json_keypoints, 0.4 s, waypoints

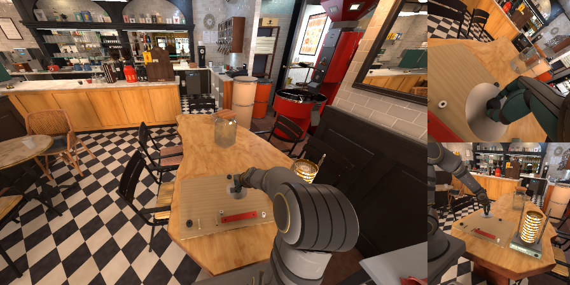R 467 -67 194, 0 0 -100, 100 -1 0, 11, tips 13 23 104, 13 56 105, 5 38 53. Base. Camera 26 141 788, 81 -17 -56, -20 -98 0
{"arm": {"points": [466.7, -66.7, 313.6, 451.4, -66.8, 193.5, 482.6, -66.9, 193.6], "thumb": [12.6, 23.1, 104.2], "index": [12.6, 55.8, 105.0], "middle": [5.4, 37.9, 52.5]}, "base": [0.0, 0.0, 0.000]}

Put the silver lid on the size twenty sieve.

{"arm": {"points": [409.1, -210.1, 386.2, 398.8, -208.6, 266.2, 418.7, -211.1, 266.1], "thumb": [13.8, 38.1, 99.6], "index": [14.9, 41.4, 101.1], "middle": [5.4, 37.9, 52.4]}, "base": [0.1, 0.0, 0.000]}
